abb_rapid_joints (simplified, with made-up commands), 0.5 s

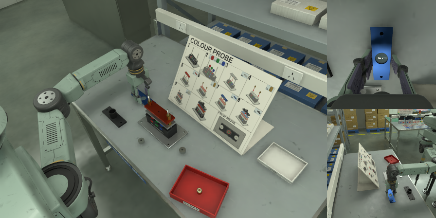R joints -75 97 89 78 84 92 88, 715 350 21, 0 0 -100, 100 -2 0, 44. Torso joints 587. Base. Camera 267 -413 820, 41 56 -72, 73 -67 -11
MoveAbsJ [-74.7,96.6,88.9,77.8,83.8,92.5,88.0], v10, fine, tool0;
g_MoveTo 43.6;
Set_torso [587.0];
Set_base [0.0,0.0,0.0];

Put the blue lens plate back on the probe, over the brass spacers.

MoveAbsJ [-74.4,98.4,87.6,76.9,82.4,94.1,88.3], v40, fine, tool0;
g_MoveTo 37.8;
Set_base [-0.1,0.0,0.0];
